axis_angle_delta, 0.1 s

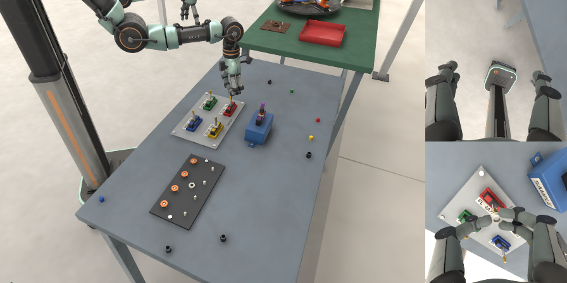R 579 -269 918, 3 -8 -100, 23 -97 9, 9, tips 0 -15 129, 12 12 131, -12 11 131. L 509 259 994, 0 0 -100, 31 -95 0, 126, tips 0 75 145, 12 -74 147, -12 -74 147. Base. Camera 330 -1106 1512, 15 70 -70, 98 -21 0

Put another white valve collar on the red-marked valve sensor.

right position: 0.0 0.0 -1.4; rotation: 0.06 -1.00 0.00 2.9; gripper: 0.0; thumb: 0.0 0.2 -0.2; index: 0.0 -0.4 -0.1; middle: 0.0 -0.3 -0.1
left position: 0.0 0.0 0.0
base: 0.0 0.0 0.0
